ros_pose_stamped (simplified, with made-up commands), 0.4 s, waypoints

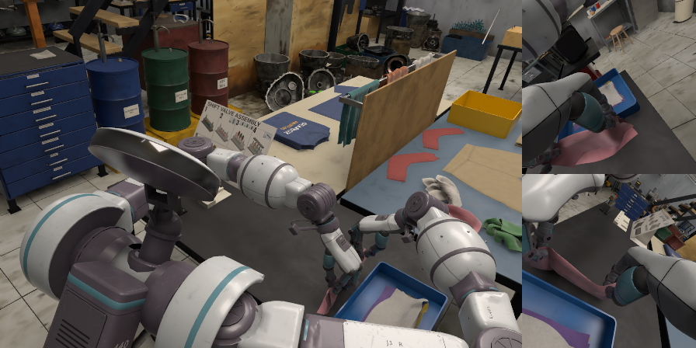R 670 -344 116, 1 0 -100, 18 98 0, 7, tips 21 59 149, 31 74 156, 6 99 154. L 494 -310 115, -1 0 -100, 18 98 0, 0, tips 21 -45 155, 30 -62 155, 6 -60 154. Base. Camera -274 -463 941, 74 40 -53, 50 -86 5
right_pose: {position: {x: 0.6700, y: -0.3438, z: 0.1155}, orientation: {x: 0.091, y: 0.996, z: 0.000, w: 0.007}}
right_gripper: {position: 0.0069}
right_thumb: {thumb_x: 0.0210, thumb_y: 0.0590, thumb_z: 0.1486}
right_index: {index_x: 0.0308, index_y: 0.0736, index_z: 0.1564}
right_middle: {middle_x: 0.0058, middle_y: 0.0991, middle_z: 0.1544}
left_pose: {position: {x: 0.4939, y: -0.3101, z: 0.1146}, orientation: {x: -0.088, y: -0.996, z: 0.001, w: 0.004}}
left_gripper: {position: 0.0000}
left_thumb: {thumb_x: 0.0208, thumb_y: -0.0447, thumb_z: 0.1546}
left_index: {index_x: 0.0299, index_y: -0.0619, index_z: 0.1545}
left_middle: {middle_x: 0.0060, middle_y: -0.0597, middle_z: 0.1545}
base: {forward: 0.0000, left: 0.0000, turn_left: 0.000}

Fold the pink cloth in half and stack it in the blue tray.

right_pose: {position: {x: 0.6616, y: -0.3894, z: 0.1122}, orientation: {x: 0.091, y: 0.996, z: -0.001, w: 0.006}}
right_gripper: {position: 0.0000}
right_thumb: {thumb_x: 0.0242, thumb_y: 0.0664, thumb_z: 0.1455}
right_index: {index_x: 0.0301, index_y: 0.0661, index_z: 0.1543}
right_middle: {middle_x: 0.0058, middle_y: 0.0993, middle_z: 0.1544}
left_pose: {position: {x: 0.4857, y: -0.3557, z: 0.1111}, orientation: {x: -0.087, y: -0.996, z: 0.002, w: 0.003}}
left_thumb: {thumb_x: 0.0225, thumb_y: -0.0628, thumb_z: 0.1493}
left_index: {index_x: 0.0292, index_y: -0.0531, index_z: 0.1506}
left_middle: {middle_x: 0.0068, middle_y: -0.0553, middle_z: 0.1519}
base: {forward: 0.0000, left: -0.0001, turn_left: 0.000}
